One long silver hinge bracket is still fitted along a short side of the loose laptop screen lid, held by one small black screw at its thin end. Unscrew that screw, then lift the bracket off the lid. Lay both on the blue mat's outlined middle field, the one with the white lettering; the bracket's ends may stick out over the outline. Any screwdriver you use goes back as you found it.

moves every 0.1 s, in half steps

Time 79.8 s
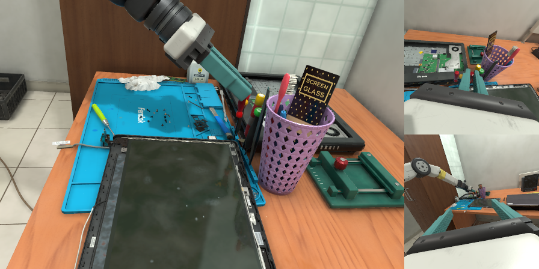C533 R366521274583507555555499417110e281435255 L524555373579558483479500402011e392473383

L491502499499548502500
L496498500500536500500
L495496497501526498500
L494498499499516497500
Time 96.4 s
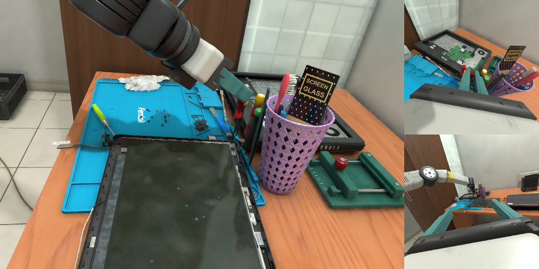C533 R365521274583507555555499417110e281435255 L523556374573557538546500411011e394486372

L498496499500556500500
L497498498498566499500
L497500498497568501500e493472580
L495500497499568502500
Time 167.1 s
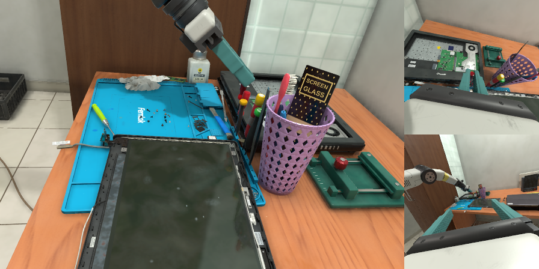C533 R366521274583507555555499417110e281435255 L527556389574567494497493400011e394483377

L493492500501500498500
L487494499502502497500
L477494495505506496500
L463496492506512494500
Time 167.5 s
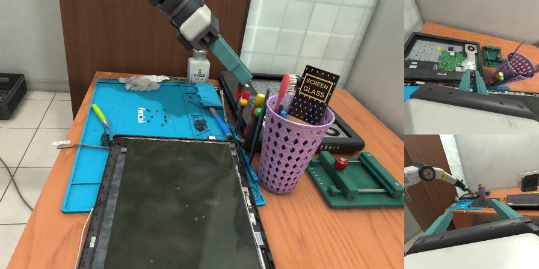C533 R366522274583507555555499417110e281435255 L525555389576565493495495400011e393477377

L459496487506516494500
L468496476505520496500
L480498464504524498500
L493498458503526499500
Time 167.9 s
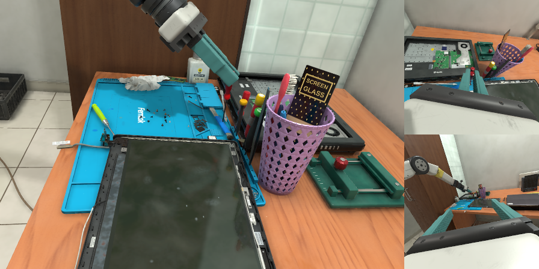C533 R365521274583507555555499417110e281435255 L519555383576563485481500402011e391468384

L498498457500528500500
L501498456500528500500
L502498462498528499500
L506502471498524499500
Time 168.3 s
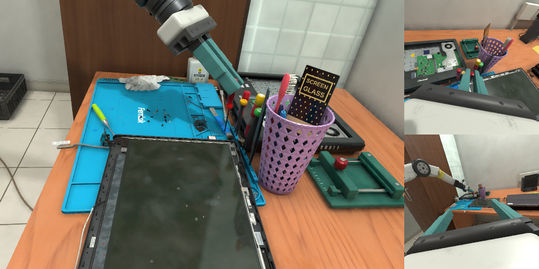C533 R366522274583507555555499417110e281435255 L520555374571563469461500408011e392473385

L514504485500520500500
L512508491501516498500
L508508498499512497500
L506504501498506499500
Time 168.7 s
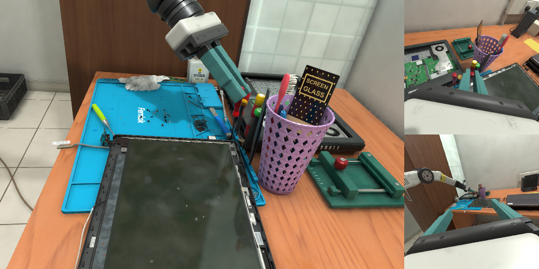C533 R366522274583507555555499417110e281435255 L523557372567563461450500414011e395484387

L501502503
hold
hold
hold
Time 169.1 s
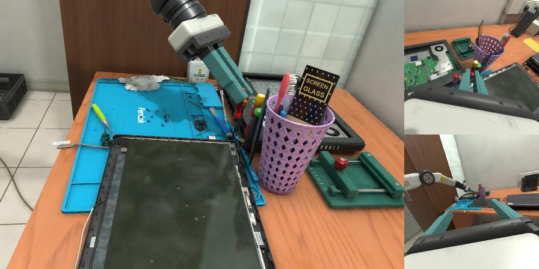C533 R366521274583507555555499417110e281435255 L524558372567563460449500414011e395487388

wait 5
L496506500
L496514500500498500500
L497510501500484500500
L497504501500470500500
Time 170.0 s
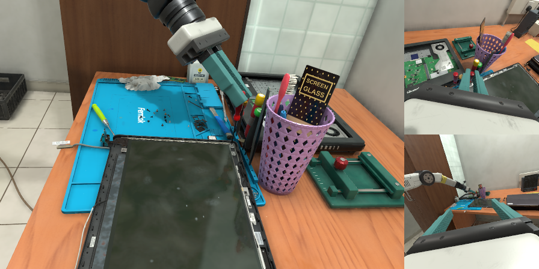C533 R365521274583507555555499417110e281435255 L524559372569563463453499412011e395485387

L496504500500464500500
L493506500500462500500
L495506501499460502500
L495506501498460503500
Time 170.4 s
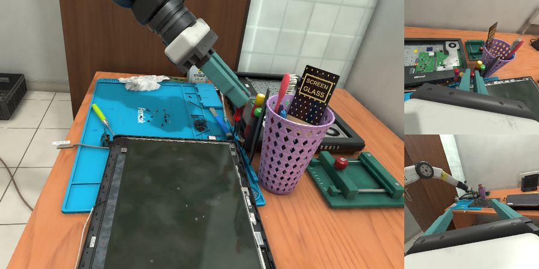C533 R365521274583507555555499417110e281435255 L524559373577562485480501402011e393476377

L493508500499462502500
L492510502497462501500
L492510505497460501500
L493508503499460502500
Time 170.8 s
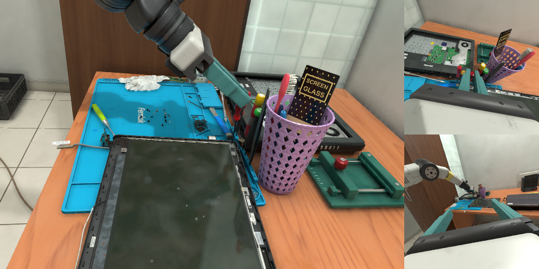C533 R365521274583507555555499417110e281435255 L524559374578562507509499400011e391481357

L495506501499460502500
L493506500500460500500
L495506501500462500500
L496504500500464500500
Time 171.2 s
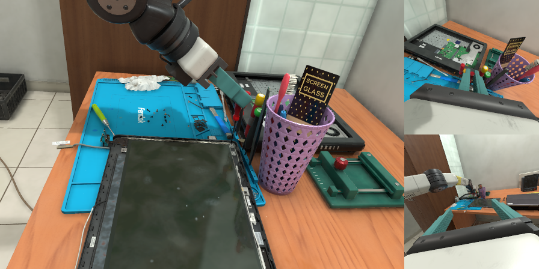C533 R365522274583507555555500417110e281435255 L524559374572563529538500407011e388500345

L496496500500476500500
L497488501498494499500
L498486503498516499500
L497490501500532500500
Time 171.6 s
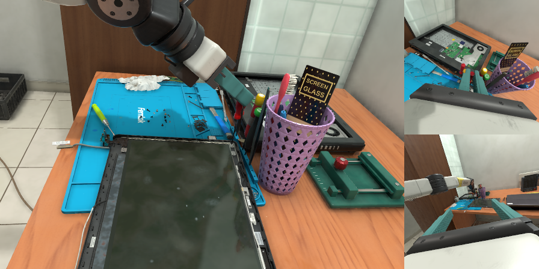C533 R365522274583507555555499417110e280435255 L524558374571563532542499409011e388501346

L497496498500538500500
L497498501500538500500
L495500501500540500500e515424563
L495500497500542500500
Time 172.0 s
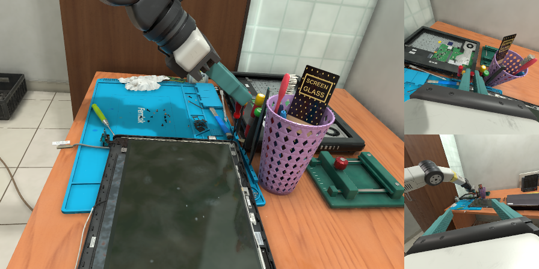C533 R365521274583507555555499417110e281435255 L524558374577563511515499401011e389484352

L496496495500544500500
L496494495500544500500
L498494496499550502500
L497496493500556500500
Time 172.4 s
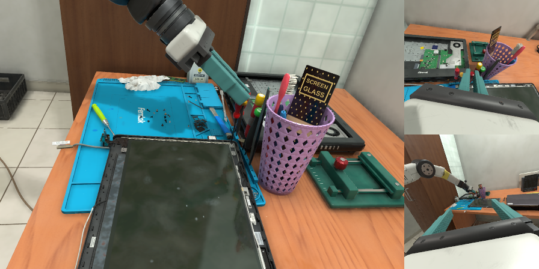C533 R365521274583507555555499417110e280435255 L524557372576563486482500402011e392476374

L495498497500552500500
L496500500498542499500
L494502499500530500500
L494500499500520500500
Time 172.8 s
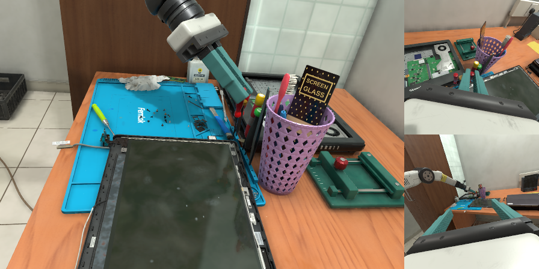C533 R366521274583507555555499417110e281435255 L524557372569563463453500412011e395484385

hold
L496500500500504500500
hold
hold
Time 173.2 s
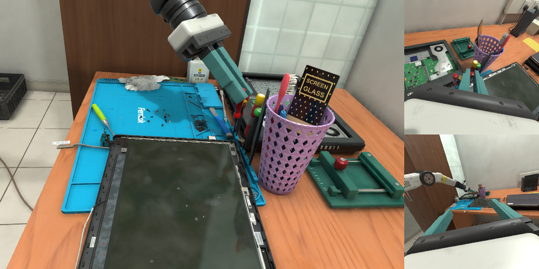C533 R366522274583507555555499417110e281435255 L524558372567563460448500414011e395487387

L496504500
L497512501500496500500
L497510501500482500500
L497504501500468500500
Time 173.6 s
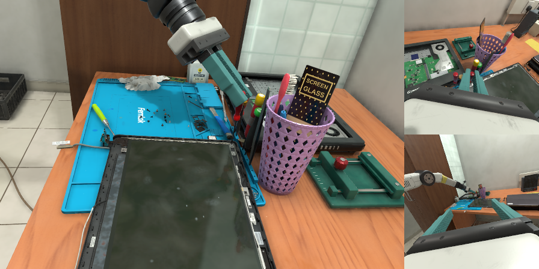C533 R365521274583507555555499417110e281435255 L524559372569563464454500411011e395485385

L495504501500462500500
L495504501499462502500
L495506501499462502500e494488440
L495506501499462502500
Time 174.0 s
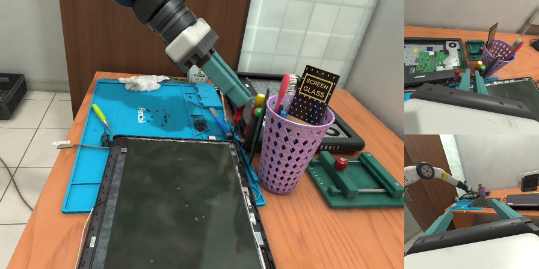C533 R365521274583507555555499417110e281435255 L524559373577562485481500402011e393477375

L493508500499460502500
L493508503499460502500
L493508503499460502500
L493508503499460502500
